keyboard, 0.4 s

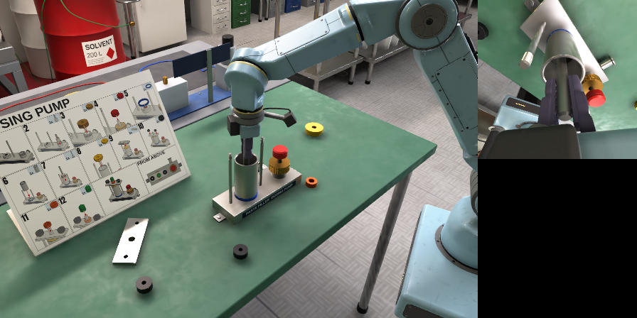R 21 530 745, 0 100 0, -26 0 96, 13. Base. Camera 693, 0 59 80, 100 0 0

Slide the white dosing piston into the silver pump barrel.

> r5 z15
